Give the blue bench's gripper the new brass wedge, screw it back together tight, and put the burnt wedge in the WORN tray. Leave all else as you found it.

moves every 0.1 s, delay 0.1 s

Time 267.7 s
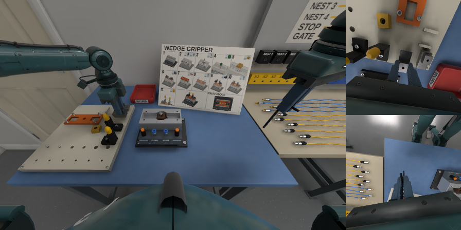C543 R568546305499600502406500465004e626521265 L442586346500600500502500600022e393515291 E500543

hold
hold
L501499499
hold
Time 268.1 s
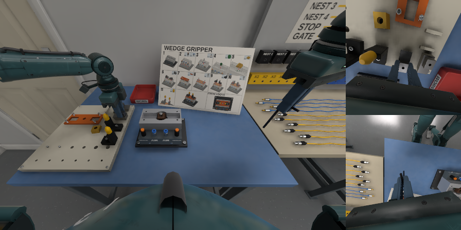C543 R568546305499600502406500465004e626521265 L442588346500600500501500600022e393516291 E500543

L500500500500500500513
hold
hold
hold
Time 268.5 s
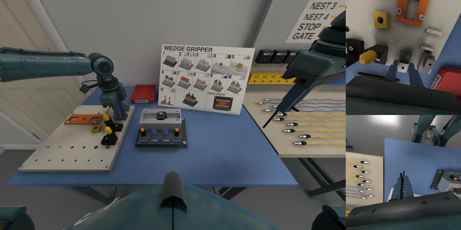C543 R568546305499600502406500465004e626521266 L442588346500600500501500600035e393516291 E500543

L500499500
L500490500
L502479499500498500511
L510469496500490500500e505483497
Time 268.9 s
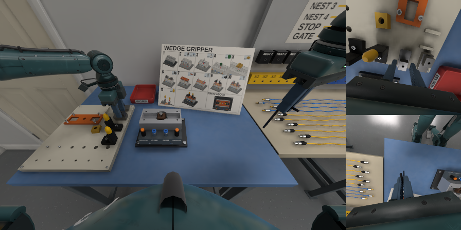C543 R568546305499600502406500465004e626521265 L443583346500600500500500600035e393515290 E500543

L521464492500480500500e511477499
L535467488500467500500e518476503
L545474484500457500500e525476506
L549481482500453500500e530476507
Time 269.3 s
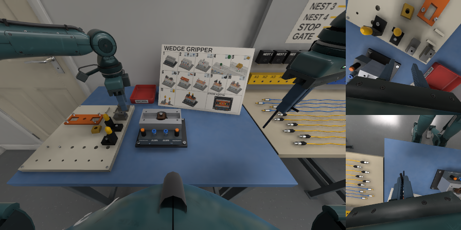C543 R569546305499600502406500465004e626521266 L456570341500600500455500590046e400504291 E500543

L550485482499452500500e532476506
L549489482499451500500e535477506
L548493483500452500500e536479504
L543498484500458499500e534483502
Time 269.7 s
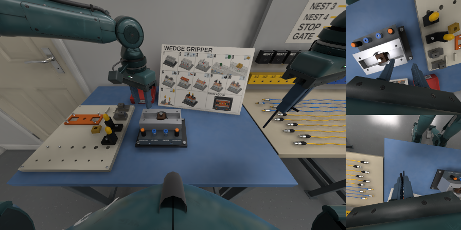C543 R568546305499600502406500465004e626521266 L478565333499600500407499538046e416494294 E500543

L535501487500465499500e529487501
L522506492500477499500
L511509496500488499500
L504507499
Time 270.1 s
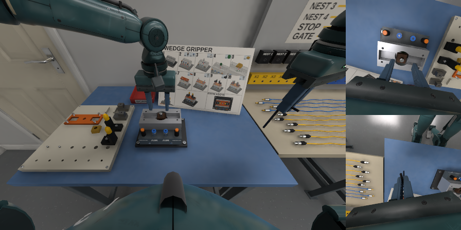C543 R568546305499600502406500465004e626521266 L488567329500600500400500502046e425491294 E500543

hold
hold
hold
L500508499
L500515499
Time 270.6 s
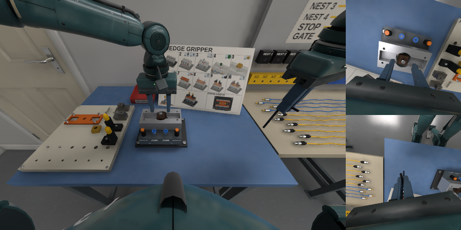C543 R568546305499600502407500465004e626521266 L489567329500600500400500501046e425492295 E500543

L500517499
L500516500
L500514500
L500510500
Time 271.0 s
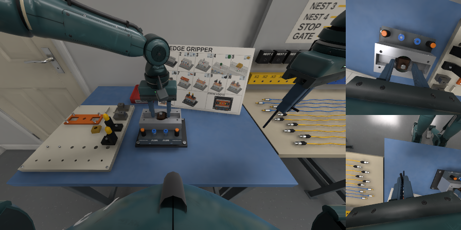C543 R568546305499600502406500465004e626521266 L489575328500600500400500501046e425494297 E500543

L500505500
hold
hold
L500500500500500500460
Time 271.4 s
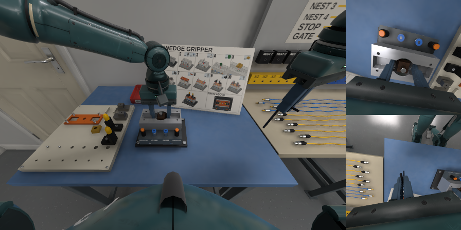C543 R568546305499600502406500465004e626521265 L489577328500600500400500501046e426495297 E500543

L500500500500500500460
L500500500500500500460
L500500500500500500464
L500499500e502496498
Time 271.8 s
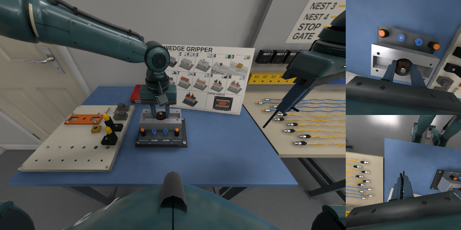C543 R568546305499600502406500465004e626521265 L489577328500600500400500501035e426495297 E500543

L500494500
L500488500
L500485500
L500485500
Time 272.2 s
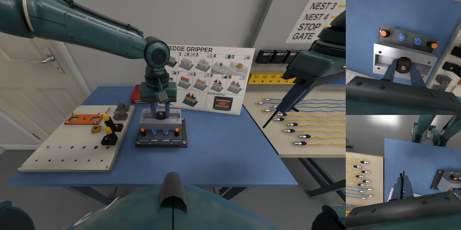C543 R568546305499600502407500465004e626521265 L489573328500600500400500501035e425493296 E500543

L501486500
L500487500
L500492500
hold
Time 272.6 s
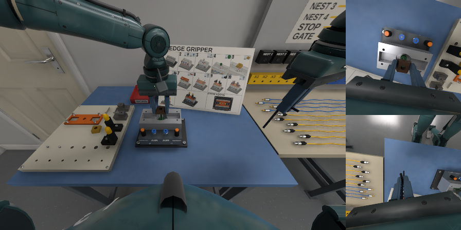C543 R568546305499600502406500465004e626521265 L489568328500600500400500501035e425491295 E500543

L500500500
hold
L498499500
L490494498
L479489495
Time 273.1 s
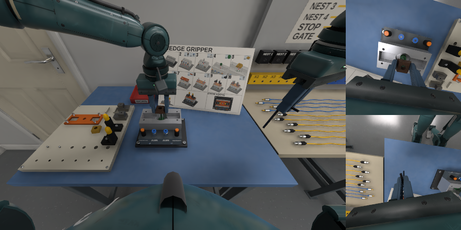C543 R568546305499600502406500465004e626521265 L487567328500600500400500501035e423491294 E500543

L461488491e466494481
L445491488e453497473
L438497486e447504470
L436503485e444518471
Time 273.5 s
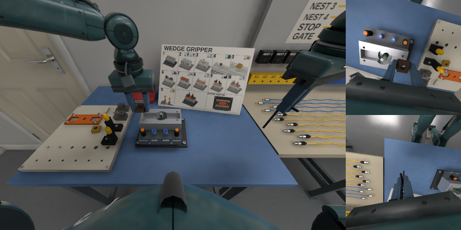C543 R569546305499600502406500465004e626521265 L466563323501600500400501501035e404491284 E500543

L436508485e442532472
L437514486e445541470
L439522487e451547469
L443529487e460547468
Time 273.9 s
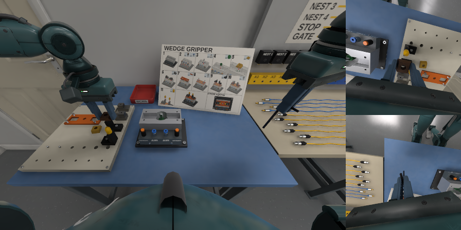C543 R569546305499600502407500465004e626521265 L439569317501600500400501501035e380507270 E500543

L453538489e470545472
L464545492e480538479
L478541495e489527488
L491532498e495520497
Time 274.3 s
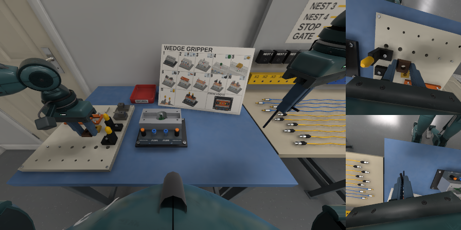C543 R569546305499600502406500465004e626521265 L423586314500600500400500501035e371523261 E500543

L497522499
L499514500
L500506500
hold
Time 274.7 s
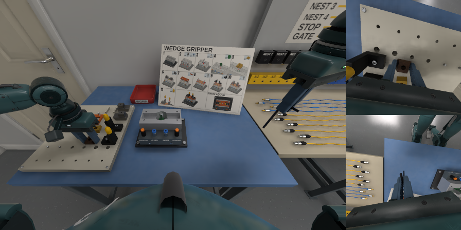C543 R568546305499600502406500465004e626521266 L422593314500600500400500501035e370527261 E500543

hold
L500501500500500500511
hold
L500501500
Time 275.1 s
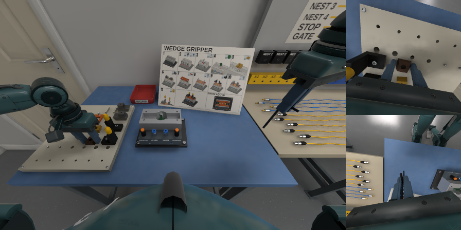C543 R568546305499600502406500465004e626521266 L422593314500600500400500501046e370527261 E500543

hold
L501496500
L501487500
L500483501500504500497
L499487502500511500500
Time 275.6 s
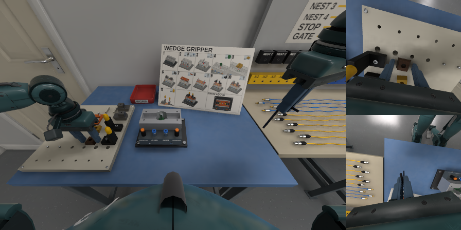C543 R569546305499600502406500465004e626521265 L423589314500600500400500502046e370526261 E500543

L499492504500522500500
L499495506500535500500
L499497508500544500500e502495504
L499498509500548500500
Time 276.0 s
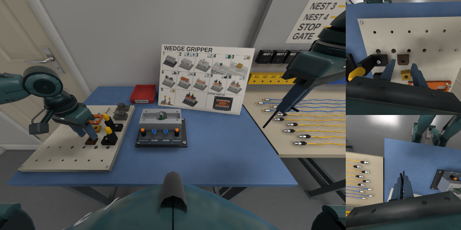C543 R568546305499600502406500465004e626521265 L422586316500600500409500541043e370525262 E500543

L498498509501549501500
L498499508500549501500
L498499509500550500500
L499499509500550500500e502496504
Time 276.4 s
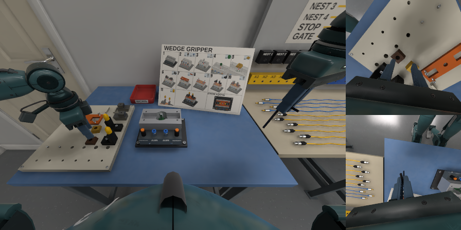C543 R568546305499600502407500465004e626521266 L422586320500600500460500592043e371525264 E500543

L499499508501549500500
L499499509501549500500
L498500509500549500500
L498500509500549501500
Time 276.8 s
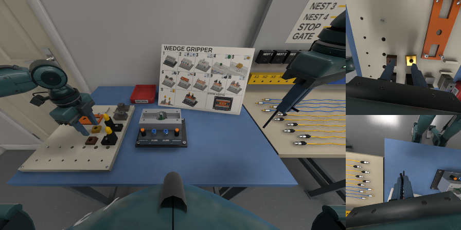C543 R568546305499600502406500465004e626521266 L421585324500600500533500594043e372525266 E500543

L499501508500549501500e503498506
L499501508500549500500e503497505
L499501508500545500500e502499504
L499501507501537500500e501499502
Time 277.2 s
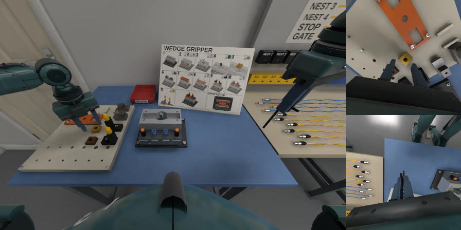C543 R568546305499600502406500465004e626521266 L420585327500600500588500548043e374524269 E500543

L499503504501526500500e501501502
L499506502500515500500
L499506501500507500500
hold
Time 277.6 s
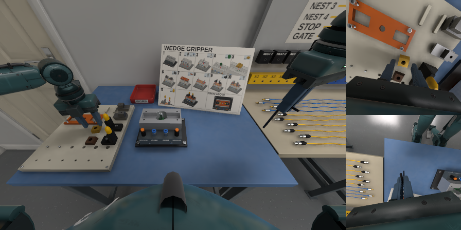C543 R568546305499600502406500465004e626521266 L420587329500600500599500516043e374525270 E500543

hold
hold
L501503500
L501507499500499500500
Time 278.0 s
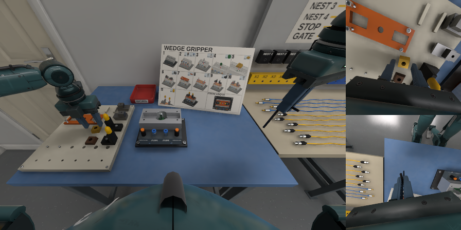C543 R568546305499600502406500465004e626521266 L420588329500600500599500515043e374525270 E500543

L501508498
L501507498499499500500
L501504499
hold
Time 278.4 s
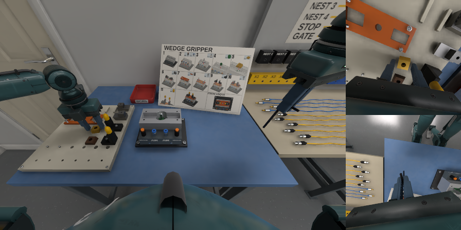C543 R568546305499600502406500465004e626521266 L420591328500600500599500517043e374526270 E500543

hold
L500500500501500500460
L500500500501500500460
L500500500500500500461
hold
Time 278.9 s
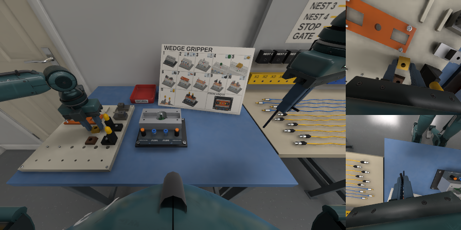C543 R568546305499600502406500465004e626521266 L421591328500600500599500517029e374526270 E500543

hold
hold
L500496500
L500489500
L500488500
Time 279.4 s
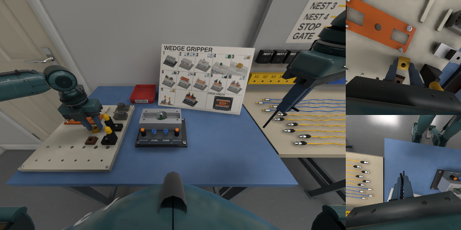C543 R568546305499600502406500465004e626521265 L421590328500600500599500517029e374525270 E500543

L500493500
hold
hold
hold
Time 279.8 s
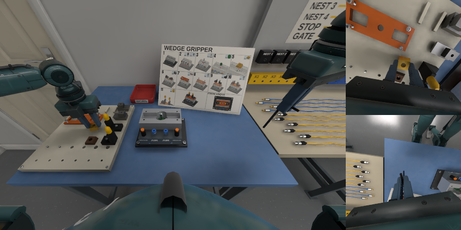C543 R568546305499600502406500465004e626521265 L420587328500600500599500517029e374525269 E500543

L502492495500499500500
L505482488500497500500
L514471481500492500500
L526464478500485500500e503484499
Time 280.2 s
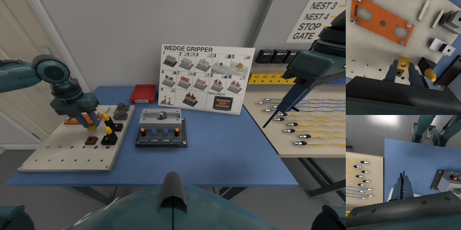C543 R569546305499600502406500465004e626521266 L423580324500600500597500523029e373523267 E500543

L539465484500478500500e512477512
L548470492499472500500e521472524
L554476501499469499500
L556480507500468499500
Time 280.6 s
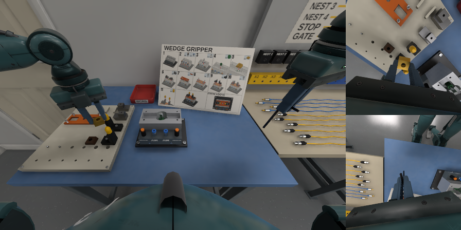C543 R568546305500600502406500465004e626521266 L443567320500600500581500558029e381512276 E500543

L557485511499467499500e542473534
L558489513500466499500e547474532
L558493514500465500500e549478529
L557496513500466500500e551482526
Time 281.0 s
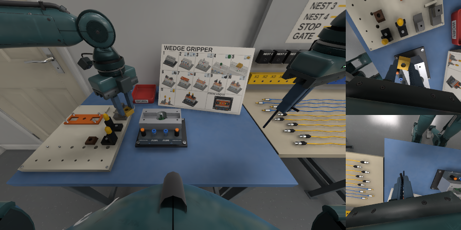C543 R568546305500600502406500465004e626521266 L468562325500600500543500590029e401501290 E500543

L553500511500469499500e547487521
L546504508501473499500e541492516
L531508505501481499500e528497510
L517510503500489499500
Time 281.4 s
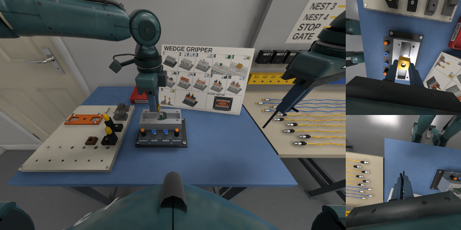C543 R568546305499600502406500465004e626521265 L487563328500600500505500600029e419497297 E500543

L506509502
L502507501500499500500
L500504500
hold
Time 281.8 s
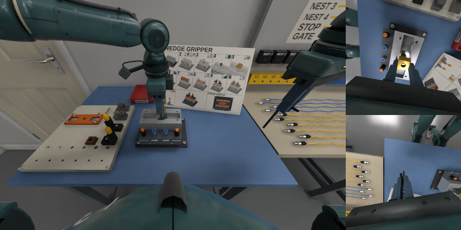C543 R568546305499600502406500465004e626521265 L489566328500600500501500600029e421499299 E500543

hold
hold
L500501500
L500503500
L500504500
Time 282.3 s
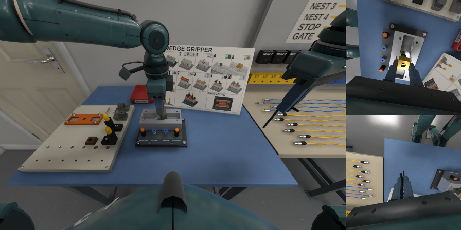C543 R568546305499600502406500465004e626521265 L489567328500600500501500600029e421499299 E500543

L500504500
L500505500
L500505500
L500503500
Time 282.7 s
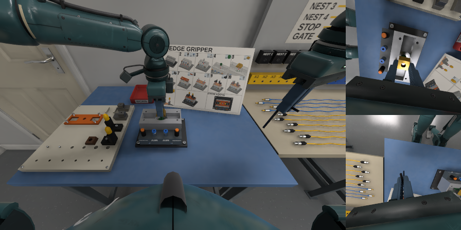C543 R568546305499600502406500465004e626521265 L489569328500600500501500600029e421500299 E500543

hold
hold
L500506500
L500511500
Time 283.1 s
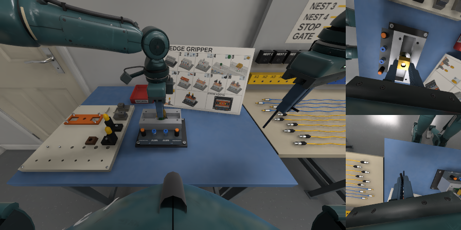C543 R568546305499600502406500465004e626521266 L489570328500600500501500600029e421500300 E500543

L500508500
hold
L500500500
hold
L500500500500500500510
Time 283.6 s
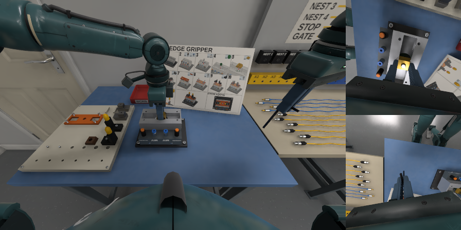C543 R568546305499600502406500465004e626521265 L489573328500600500501500600029e421501300 E500543

L500500500500500500508
hold
hold
L499499500
L497493500
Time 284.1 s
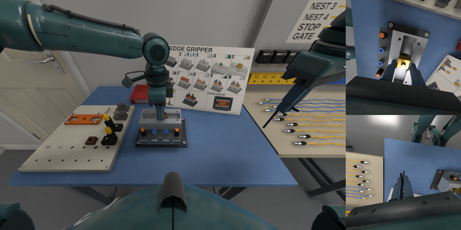C543 R568546305499600502406500465004e626521265 L489572328500600500501500600037e421501300 E500543

L492488501
L475490503500500500497e480495489
L458494507e467499485
L446499512e460507484
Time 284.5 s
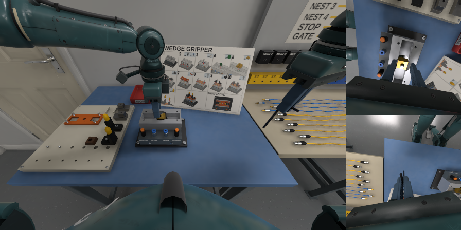C543 R568546305499600502406500465004e626521265 L481569329500600500501500600034e412500296 E500543

L441504516e460512484
L441510521e466514485
L445513525e473515488
L452518525e481517494
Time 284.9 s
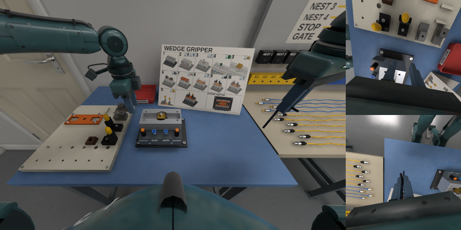C543 R569546305499600502406500465004e626521266 L456571338501600500501500600034e397506290 E500543

L461522523e487516498
L476522515e494512501
L490518507
L498510502
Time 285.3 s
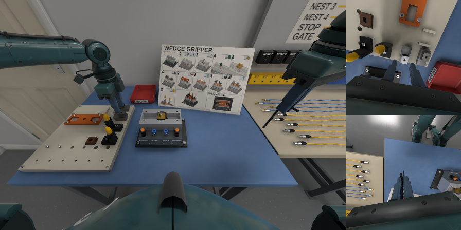C543 R569546305499600502406500465004e626521265 L442580345500600499501501600034e394512290 E500543

hold
hold
hold
L502507500501500500500
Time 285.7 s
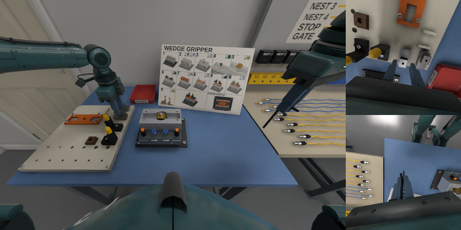C543 R568546305499600502406500465004e626521265 L442582346500600500501500600034e394512290 E500543

L503514500
L501516500
L500512500500499500500
L500507500
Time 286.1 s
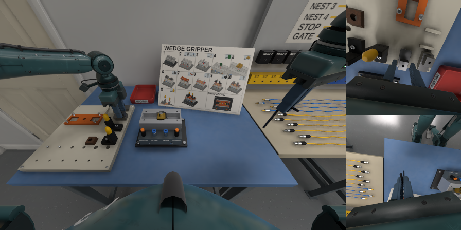C543 R568546305499600502406500465004e626521265 L443587346500600500501500600034e394515291 E500543

hold
hold
L500499500500500500466
hold
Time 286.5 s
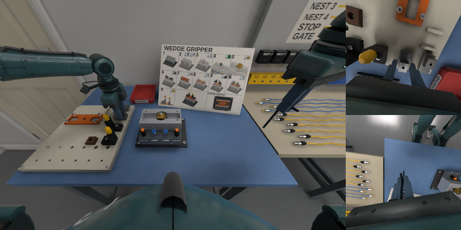C543 R568546305499600502406500465004e626521265 L443588346500600500500500600033e394515291 E500543

hold
hold
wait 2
L500499500
L500493500
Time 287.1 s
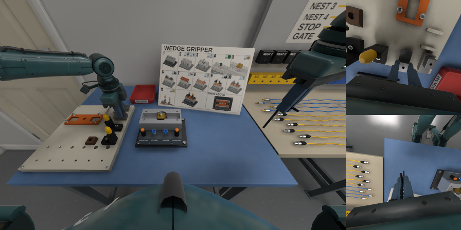C543 R568546305499600502406500465004e626521265 L443588346500600500500500600022e394515291 E500543

L500487500
L501488500
L500494500
L500498500
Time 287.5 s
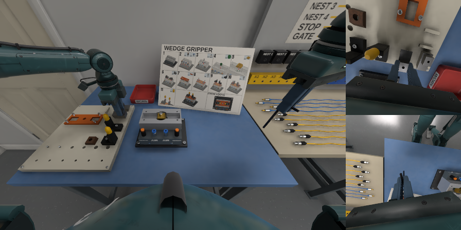C543 R568546305499600502406500465004e626521265 L443584346500600500500500600022e394514291 E500543

hold
hold
hold
L505490498
L512479496e507487500
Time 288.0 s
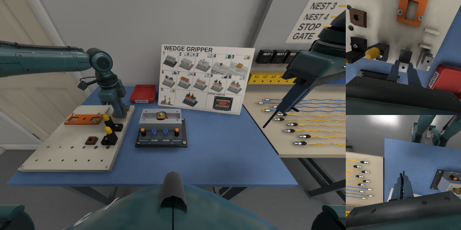C543 R569546305499600502406500465004e626521265 L444583345500600500500500600022e394513290 E500543

L524466494
L535460490
L544461487499501501500
L549466486498501500500e530479509
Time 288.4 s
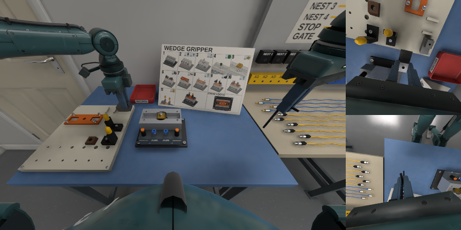C543 R568546305499600502406500465004e626521266 L458568341500600500501500600022e401505292 E500543

L553473485498500500500e535480510
L556480483498500500500e538484511
L558487483498500500500e541489512
L558493483498500500500e542492511
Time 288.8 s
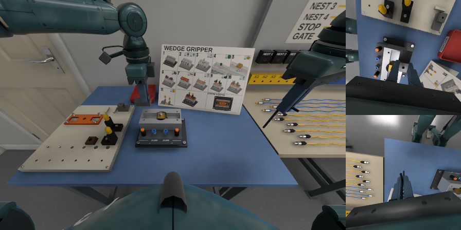C543 R568546305500600502406500465004e626521266 L482559334499600497501503600022e418498297 E500543

L552501484497500500500e540496510
L544506487e534501509
L529509492499501499500e522503506
L515511496
